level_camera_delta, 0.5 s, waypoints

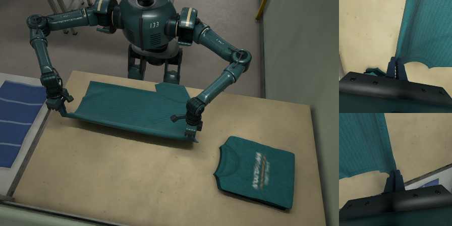R -527 1004 542, -5 97 -26, -20 -26 -94, 4. L 101 1005 410, -5 96 -27, 21 27 94, 4. Base. Camera 1934, 0 88 48, 100 -1 0

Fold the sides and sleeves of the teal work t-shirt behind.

R491536459503500499496 L491536458503500499502 B500500500
